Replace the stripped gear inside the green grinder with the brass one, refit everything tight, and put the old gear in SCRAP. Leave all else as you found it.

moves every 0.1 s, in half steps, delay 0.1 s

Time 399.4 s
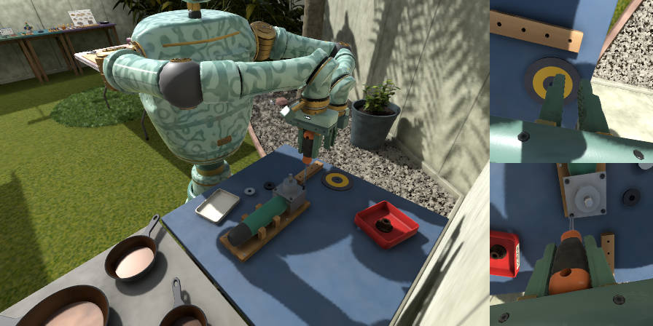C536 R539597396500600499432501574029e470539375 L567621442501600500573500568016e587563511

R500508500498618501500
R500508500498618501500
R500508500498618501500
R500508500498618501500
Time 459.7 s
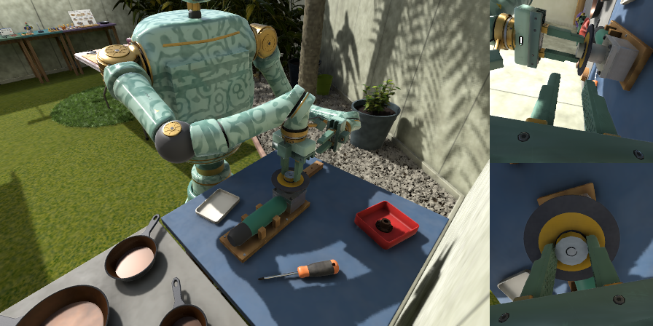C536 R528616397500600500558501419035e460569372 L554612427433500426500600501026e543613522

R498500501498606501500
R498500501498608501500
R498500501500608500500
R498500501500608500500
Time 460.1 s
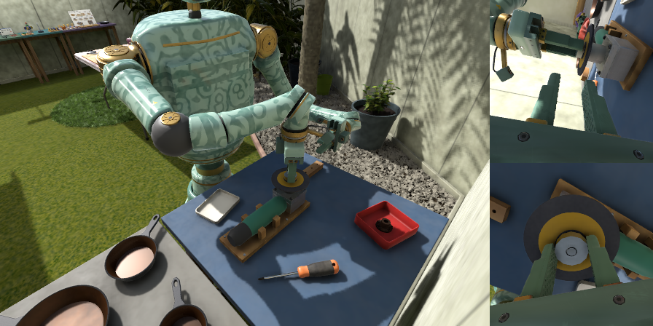C536 R528616396500600501480501402035e461563370 L554612427433500426500600501026e543613522

R499500503498608501500
R499500503500608500500
R499500503500606500500
R499500503500606500500
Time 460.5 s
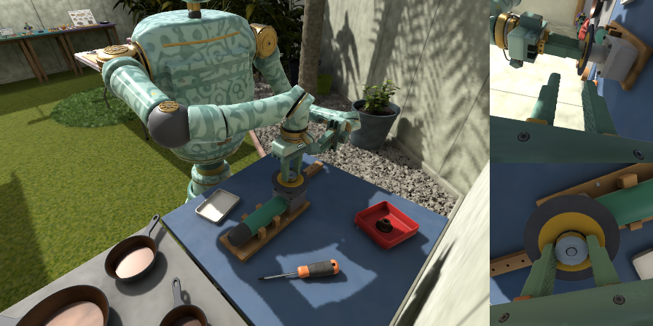C536 R528616396500600500414501448035e461557369 L554612427433500426500600501026e543613522

R499500503500608500500
R499500503500608500500
R499500503500606500500
R499500503500608500500
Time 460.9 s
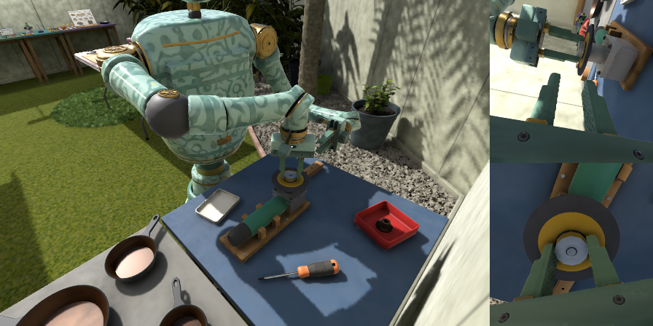C536 R528616396501600500407501537035e462550368 L554612427433500426500600501026e543613522

R499500503500608500500
R499500503500608500500
R499500503500608500500
R499500503500608500500
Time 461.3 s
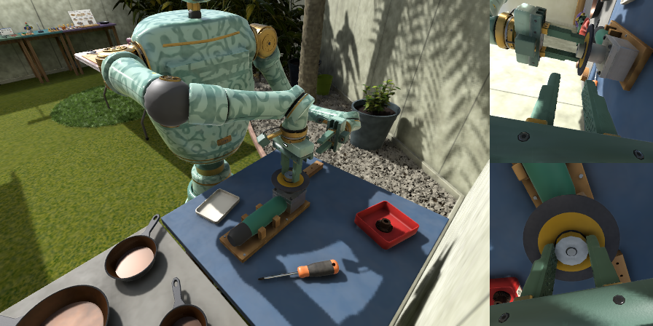C536 R528616396501600500465500594035e463543369 L554612427433500426500600501026e543613522

R501500502500606500500
R501500502500608500500
R499500503498608501500
R498502501498608501500
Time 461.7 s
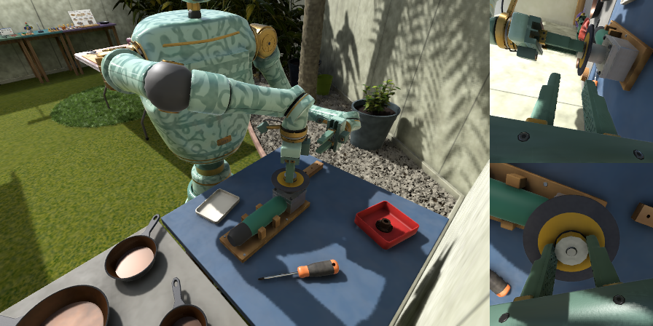C536 R528616397501600500535500594035e464539370 L554612427433500426500600501026e543613522

R498502501498606501500
R498502501499608503500
R498502501501608502500
R498502501498608501500
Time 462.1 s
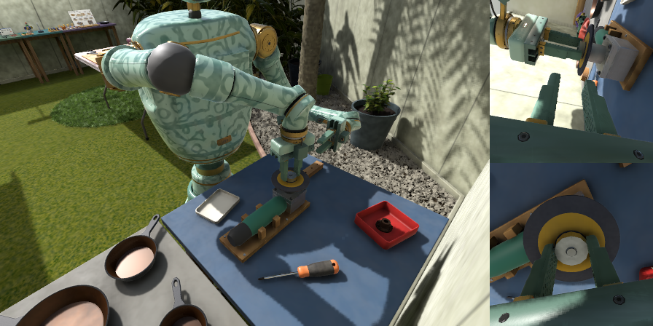C536 R528616397500600500593500537035e466532373 L554612427433500426500600501026e543613522

R497502499499604503500
R496502500499584503500
R496502500499558503500
R496502500499530503500
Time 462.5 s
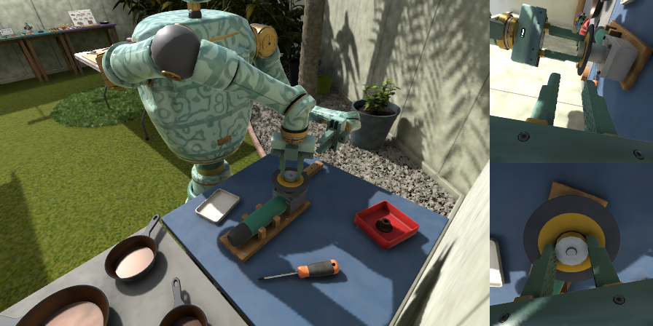C536 R528616397500600500595500469035e468525377 L554612427433500426500600501026e543613522

R496502500501510502511
hold
hold
hold
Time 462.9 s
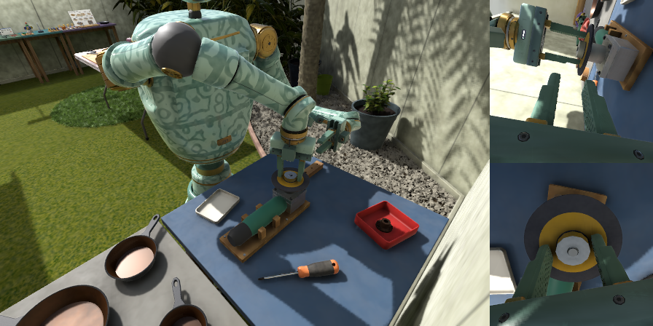C536 R528616397500600500592500460046e469525378 L554612427433500426500600501026e543613522

R500498500500496500500
R500498500500482500500
R500498500500462500500
R500498500500432500500e494514489
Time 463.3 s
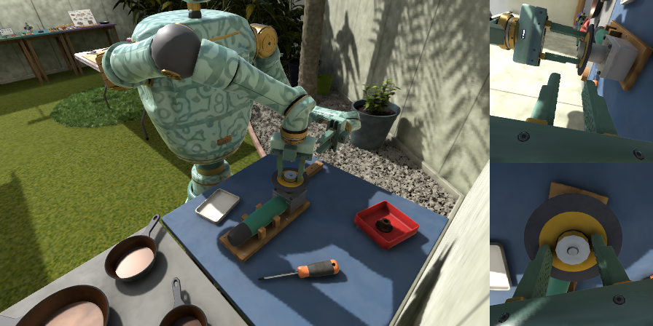C536 R528616396499600500595501470046e469525377 L554612427433500426500600501026e543613522

R500500500500406500500
R501500502500396500500
R500500500502394499500
R498498501502392499500
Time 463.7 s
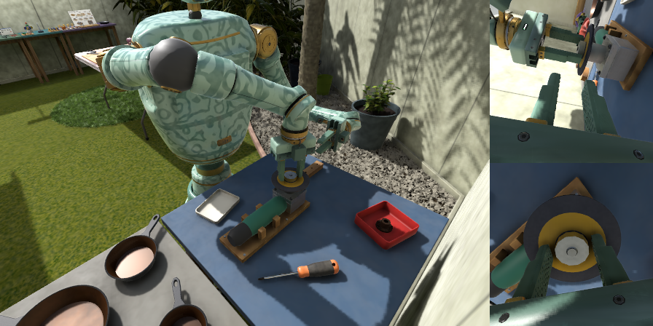C536 R528616397500600500592501539046e467530374 L554612427433500426500600501026e544613523

R500498500499394498500
R501500502500394500500
R500500500500392500500
R500500500500392500500
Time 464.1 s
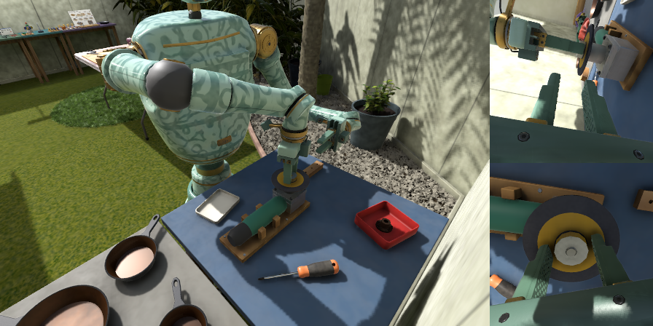C536 R528616397500600500534500594046e465538371 L554612427433500426500600501026e544613523

R498500501500392500500
R499500503502392499500
R501500502500392500500
R500500500500394500500
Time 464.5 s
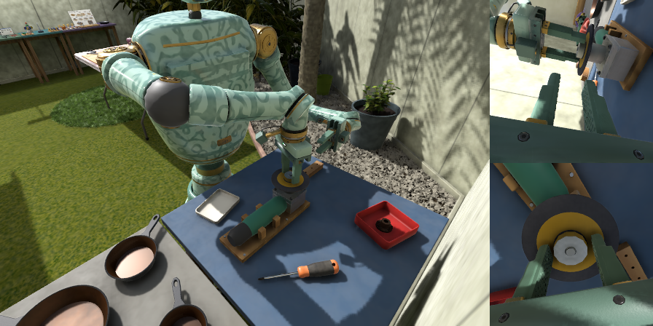C536 R528616397501600500453500588046e463546369 L554612427433500426500600501026e544613523

R500498500500394500500
R500498500500392500500
R498500501500392500500
R498500501500392500500
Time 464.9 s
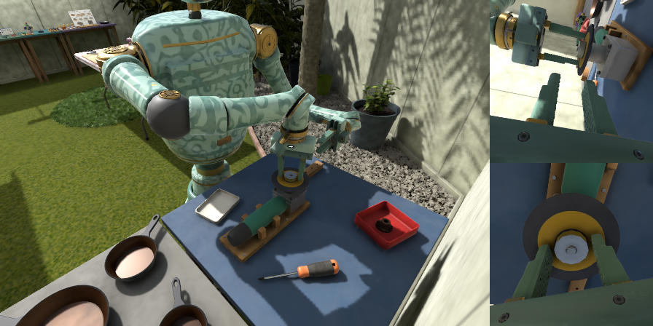C536 R528616397500600500404500526046e462552368 L554612427433500426500600501026e544613523

R500500500500392500500
R500500500500392500500
R501500502500394500500
R501498502500392500500
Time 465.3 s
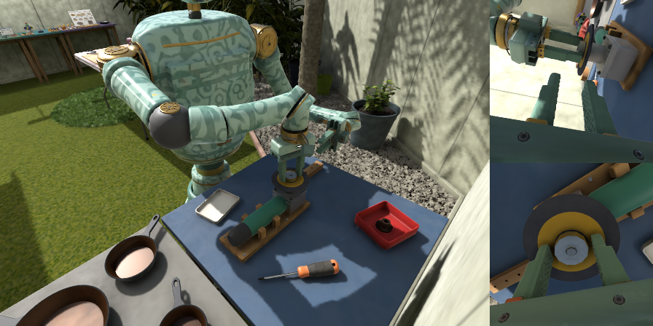C536 R528616396500600500415500447046e461558369 L554612427433500426500600501026e544613523

R500498500500392500500
R498500501502394499500
R498500501502392499500
R500500500500392500500
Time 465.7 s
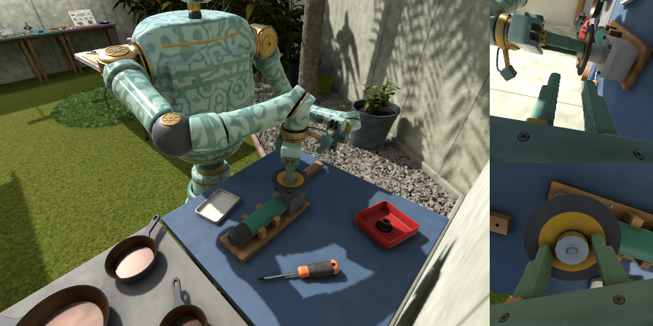C536 R528616397500600501482501402046e461564370 L554612427433500426500600501026e544613523

R501500502500394500500
R500498500500392500500
R500498500500396500500
R498500501500416500500
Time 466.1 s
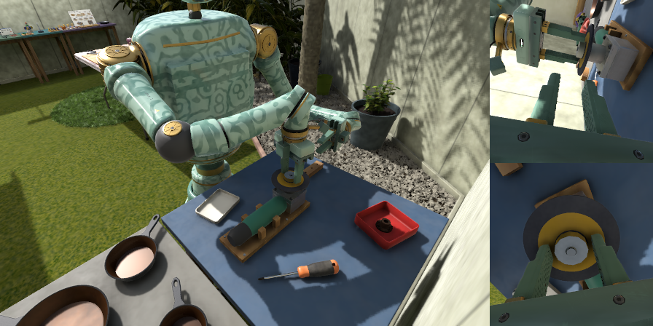C536 R528616396499600500560501420046e460569372 L554612427433500426500600501026e544613523

R498500501500442500500
R500500500500468500500
R500498500500490500460
R498498501500500500460
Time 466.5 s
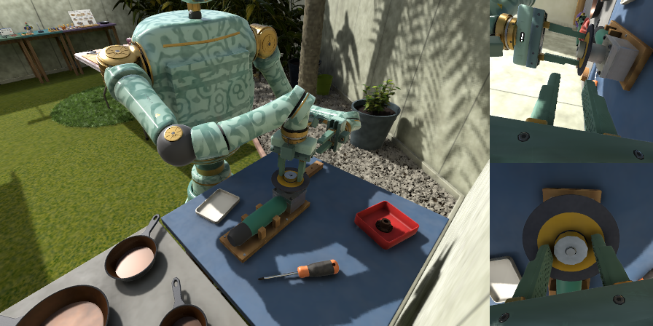C536 R528616396499600500585501448046e460572373 L554612427433500426500600501026e544613523

R498500501500502500460
R500500500
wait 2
R500500500499518498500
R500500500499540498500
